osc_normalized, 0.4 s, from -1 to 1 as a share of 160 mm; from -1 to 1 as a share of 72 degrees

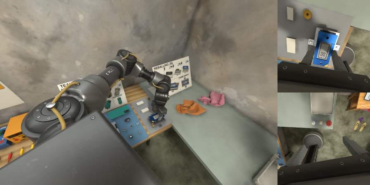R 460 -387 446, 0 0 -100, 0 -100 0, 110. L 503 275 63, 0 0 -100, -28 -96 0, 49. Base. Head 46 44. Camera 108 58 713, 50 52 -70, 72 -70 0

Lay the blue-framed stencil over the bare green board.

[0.000, 0.000, 0.000, 0.000, 0.000, 0.000, -1.00, 0.001, -0.005, -0.007, 0.000, 0.000, 0.000, 0.23, 0.000, 0.000, 0.000, 0.000, 0.000]
